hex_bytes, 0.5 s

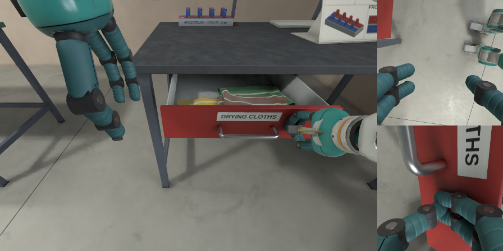R 269 279 296, 4 64 77, 2 -77 64, 0, tips 0 0 143, 12 1 144, -12 1 145. L -87 118 166, 9 100 0, 13 -1 -99, 60, tips 0 39 145, 12 -37 147, -12 -38 147. Base. Head 0 42. Camera 1041, 0 67 74, 100 0 0

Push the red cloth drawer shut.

81C98D9F27997FD7ECFFF8007D681080081080380081A80D800800800800800800855800800800800800800800800800800800800800800
